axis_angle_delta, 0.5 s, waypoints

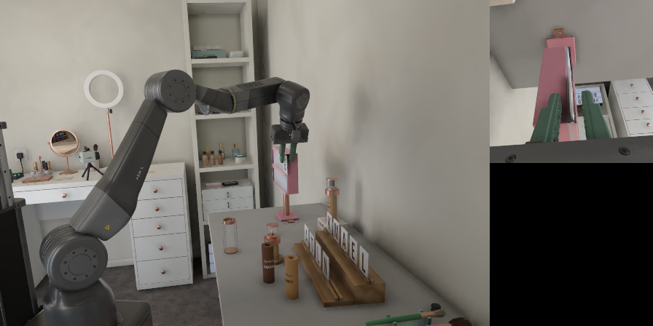R 513 508 246, -13 42 -90, -96 -29 0, 22. Base. Camera 552 -657 457, -15 97 -19, 99 14 -5

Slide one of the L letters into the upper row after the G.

position: 2.6 -9.8 -1.3; rotation: 0.05 -0.04 -1.00 0.5
base: 0.0 0.0 0.0
